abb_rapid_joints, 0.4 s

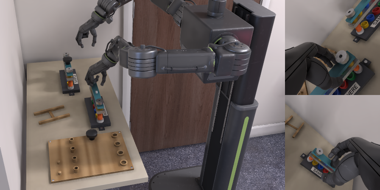R joints 126 75 -124 121 -110 61 -129, 494 -311 214, 0 0 -100, 100 0 0, 35, tips 13 15 104, 20 63 105, 5 63 105, -8 34 55, -18 33 50. L joints 91 -1 -104 93 52 -73 92, 481 -142 109, 0 0 -100, -98 22 0, 30, tips 12 -18 104, 20 -61 105, 5 -61 105, -8 -34 56, -18 -33 50. Torso joints 706. Base. Camera 666 1125 856, -25 -81 -53, -96 27 4
T_ROB_R: MoveAbsJ [126.2,74.9,-124.0,121.1,-109.8,60.8,-128.6], vmax, fine, tool0;
T_ROB_R: g_MoveTo 35.3;
T_ROB_R: Set_thumb [13.0,15.1,104.4];
T_ROB_R: Set_index [19.8,63.0,105.3];
T_ROB_R: Set_middle [5.0,62.9,104.9];
T_ROB_R: Set_ring [-7.9,33.8,55.0];
T_ROB_R: Set_little [-17.9,33.1,50.0];
T_ROB_L: MoveAbsJ [91.4,-0.8,-104.3,93.1,52.2,-73.0,91.9], vmax, fine, tool0;
T_ROB_L: g_MoveTo 30.1;
T_ROB_L: Set_thumb [12.3,-18.1,104.3];
T_ROB_L: Set_index [20.1,-60.8,105.4];
T_ROB_L: Set_middle [5.2,-60.7,105.3];
T_ROB_L: Set_ring [-8.3,-34.2,55.6];
T_ROB_L: Set_little [-17.8,-32.7,50.0];
Set_torso [706.2];
Set_base [0.0,0.0,0.0];

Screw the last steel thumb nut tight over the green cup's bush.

T_ROB_R: MoveAbsJ [126.1,75.0,-124.0,121.1,-109.8,60.7,-128.7], vmax, fine, tool0;
T_ROB_R: g_MoveTo 35.0;
T_ROB_R: Set_thumb [13.1,15.0,104.4];
T_ROB_R: Set_index [19.8,63.2,105.3];
T_ROB_R: Set_middle [5.0,62.8,104.9];
T_ROB_R: Set_ring [-8.0,33.8,55.0];
T_ROB_R: Set_little [-17.8,33.1,49.3];
T_ROB_L: MoveAbsJ [89.5,-4.4,-102.4,89.2,51.6,-74.6,90.5], vmax, fine, tool0;
T_ROB_L: g_MoveTo 30.2;
T_ROB_L: Set_thumb [12.5,-17.9,104.4];
T_ROB_L: Set_middle [5.2,-60.0,105.3];
T_ROB_L: Set_ring [-8.3,-34.0,54.8];
T_ROB_L: Set_little [-17.6,-32.6,50.0];
Set_base [-0.1,0.0,0.0];
